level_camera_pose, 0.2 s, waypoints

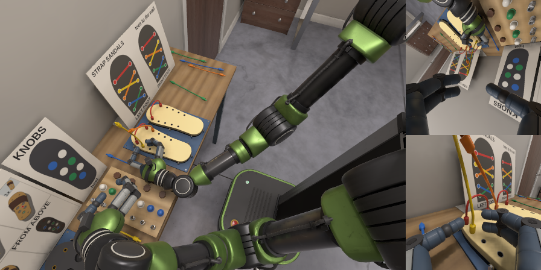R -202 706 355, -47 4 88, 87 -13 47, 26, tips 0 -23 130, 12 21 131, -12 20 130. L -196 506 137, -13 51 85, -86 37 -36, 39, tips 0 29 130, 12 -28 131, -12 -28 131. Base. Camera 1586, 3 87 49, 100 -3 0
R449676339453504588587487547026t500500500i500500500m500500500 L451627284487551585414537464039t500500500i500500500m500500500 B500500500

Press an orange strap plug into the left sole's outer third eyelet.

R452675333453504588587487547026m500501500 L451627284487551585414537464040t500501500
